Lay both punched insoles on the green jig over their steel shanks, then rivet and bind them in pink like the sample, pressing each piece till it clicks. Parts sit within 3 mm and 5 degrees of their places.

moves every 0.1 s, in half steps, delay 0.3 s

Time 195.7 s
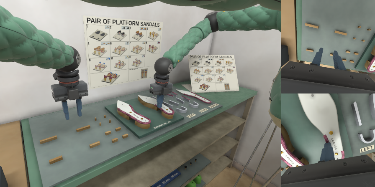C522 R526592444500600501588500547000e610481520 L437576384500600500580500560034e450479266

R504508502
R506484502e498490499
R508464506
R520460515499500502500
R533474529499500502523
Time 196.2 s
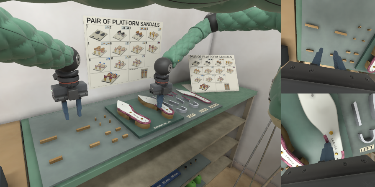C522 R526591444501600500588499547000e610480521 L437576385500600500580500560034e450479265

R551490549
R564496565500498500500e575494523
R573498580e593492526
R579500585500496500500e602490521
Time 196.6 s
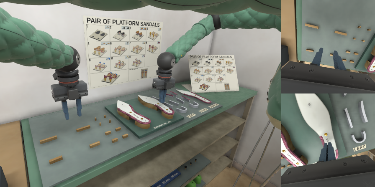C522 R533586451500600500588500547022e620476524 L437576384500600500580500560034e450479265

R579500585e602494516
R580498583501498498500e603494513
R578494584500498500500e603490508
R580502583500498500500 Le495504517
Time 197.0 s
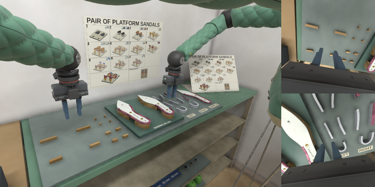C522 R549586468500600500587500549023e644474529 L437576384500600500580500560034e450480265

R577500582500498500500
R574504576501498498500e596518494
R559508566e578528494
R548522550500498500500
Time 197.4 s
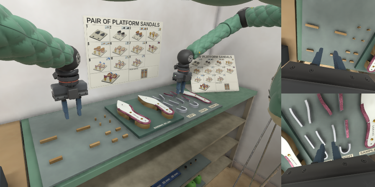C522 R565586486500600500586501551023e670473530 L437576384500600500580500560034e450479265

R530532528
R514538512
R505530504
R502516501
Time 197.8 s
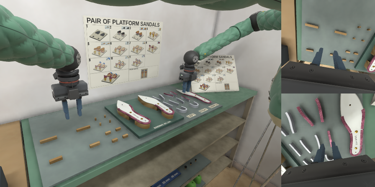C522 R576590497500600499585501552023e684477528 L437576385500600500580500560034e450479265

hold
hold
hold
hold
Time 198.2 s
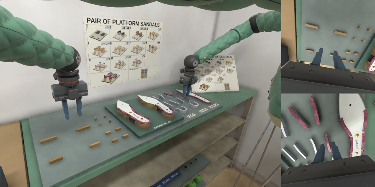C522 R576595498500600500585500552023e684479528 L437576385500600500580500560034e450479265

hold
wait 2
R501498498
R499498497
hold
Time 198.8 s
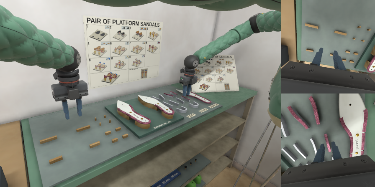C522 R576595498500600500585500552023e684479528 L437576385500600500580500560034e450479265

hold
R503498499
hold
hold
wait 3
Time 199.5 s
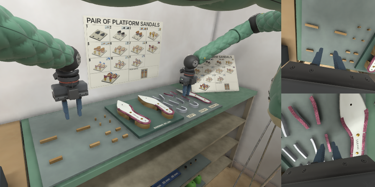C522 R576595498500600500585500552023e683480528 L437576385500600500580500560034e450479265

R503498497
R503500497
R503506497
R501514498
R501518498
R501518498
R503510499
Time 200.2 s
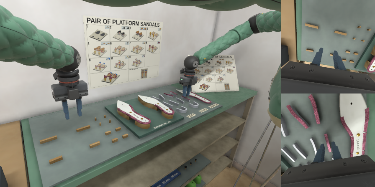C522 R576597498500600500585500552023e683480528 L437576385500600500580500560034e450479265

R503502499
hold
R501498498500500500484
hold
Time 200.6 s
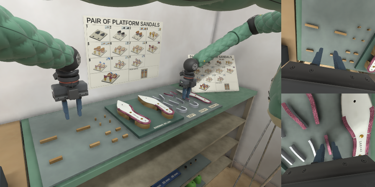C522 R576600497500600500585500552023e682482528 L437576385500600500580500560034e450479265

hold
hold
R503498499
hold
R503498499500500500496
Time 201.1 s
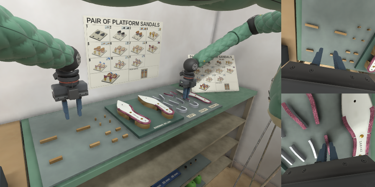C522 R576600497500600500586500552009e682482528 L437576385500600500580500560034e450479265

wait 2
R501490498
R499478497
R492452488e486480503
R482428475e483470504
R466422458e459472505
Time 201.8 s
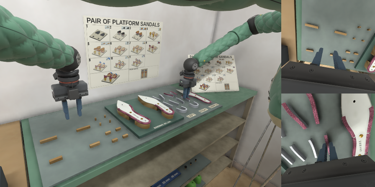C522 R576598497500600500586500552009e682481528 L437576385500600500580500560034e450479265

R449430440e432474508
R438456425
R427478415
R428494414500500500500
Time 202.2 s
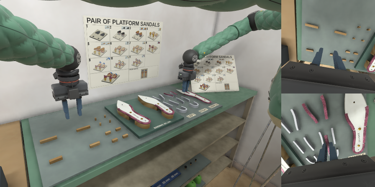C522 R569584489500600500585500552009e676475529 L437576385500600500580500560034e450479265

R426496413e372504496
R428498414
R428498414
R439502423
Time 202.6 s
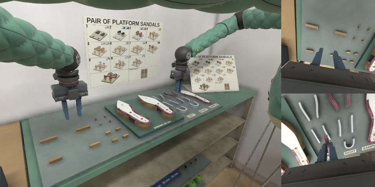C522 R552581471500600500586500552009e652475530 L437576385500600500580500560034e450479265

R447508435e404518480
R463520454e427518483
R477530471 Le495500517
R490530487
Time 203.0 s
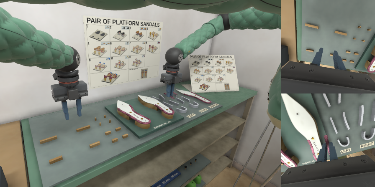C522 R538582454500600500586500552009e629477527 L437576385500600500580500560034e450479265

R500522496
R504514500
R502504501
hold
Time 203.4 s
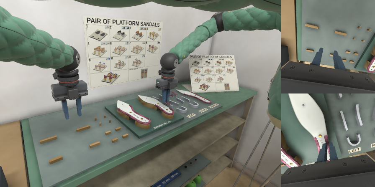C522 R534588450500600500586500552009e622481525 L437576385500600500580500560034e450479265

R503498499
hold
hold
hold
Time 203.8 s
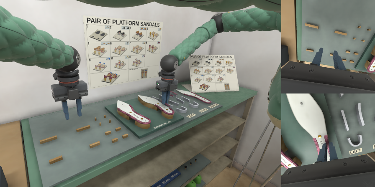C522 R534589450500600500586500552009e622481525 L437576384500600500580500560034e450479265

hold
R504498502
R506498502
hold
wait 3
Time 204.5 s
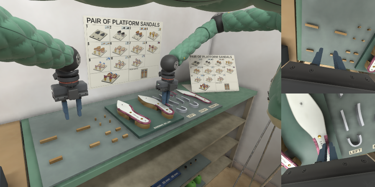C522 R535589451500600500586500552009e623481525 L437576385500600500580500560034e450479265

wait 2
R504500500
R504502500
R504508500
R504512500
R503508499
R503504499
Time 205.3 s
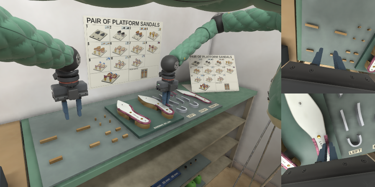C522 R535590450500600500586500552009e623482525 L437576385500600500580500560034e450479265

hold
R503498499
hold
R502498501
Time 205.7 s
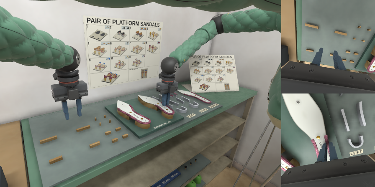C522 R535592450500600500586500552009e622483525 L437576385500600500580500560034e450479265

hold
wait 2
R503498499500500500510
R503498499500500500507
hold
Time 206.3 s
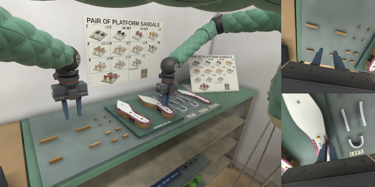C522 R535592450500600500586500552009e622483525 L437576385500600500580500560034e450479265

hold
R504494500
R504488500
R502486501
